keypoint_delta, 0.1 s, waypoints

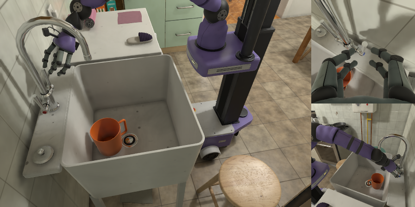R -412 492 670, -52 71 -48, -67 0 74, 36, tips 18 -26 147, 18 26 147, -18 23 147, -18 -23 146. Camera 923, -2 72 69, 100 2 0

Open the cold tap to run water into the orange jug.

R494485493500503505506503498t500501500i500499500m500501500r500499500
